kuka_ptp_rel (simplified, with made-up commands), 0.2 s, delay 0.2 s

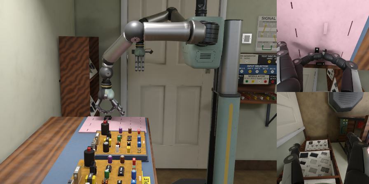R joints -17 119 15 128 -69 18 49, 391 -396 1022, 0 0 -100, 0 100 0, 126, tips 0 -75 145, 23 74 147, 0 74 147, -23 74 147. L joints 94 11 -125 77 -57 10 -22, 582 80 811, 2 0 -100, 100 0 2, 0, tips 0 11 129, 23 -97 134, 0 -7 131, -23 -97 134. Torso joints 746. Base. Camera 410 1599 1237, -1 -98 -19, -100 0 1

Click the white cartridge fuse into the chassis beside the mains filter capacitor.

R: PTP_REL {A1 0.73, A2 0.10, A3 0.02, A4 -0.16, A5 -0.47, A6 0.72, A7 -0.25}
L: PTP_REL {A1 2.35, A2 9.60, A3 -1.43, A4 9.01, A5 0.57, A6 -4.37, A7 -2.13}
SET_torso({t1 -5.1})
